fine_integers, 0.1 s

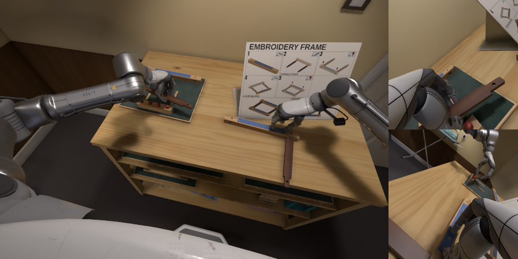R 611 -218 41, 0 4 -100, -3 100 4, 16, tips 15 28 134, 16 73 135, 7 48 80, -11 43 71. L 636 250 82, 0 -10 -99, -95 31 -4, 22, tips 16 -32 133, 25 -70 135, 7 -70 135, -12 -70 131. Base. Head 13 55. Camera 125 17 633, 56 13 -82, 23 -97 0
61145,-21834,4089,-424,31361,580,1614,1486,2813,13423,1644,7342,13525,663,4752,8010,-1079,4341,7144,63623,24972,8212,18089,-24938,1339,2246,1552,-3169,13347,2512,-7035,13463,669,-7036,13464,-1160,-6972,13140,0,0,0,2291,9600

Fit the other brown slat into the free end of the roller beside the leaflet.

61121,-21831,3896,-424,31375,640,1786,1489,2695,13460,1624,7371,13524,654,4743,8009,-1078,4363,7200,61268,21251,8214,15887,-26214,1198,751,1749,-5754,12450,2339,-5518,12978,622,-6306,13161,-1150,-6493,12970,1,-1,-1,2279,9598
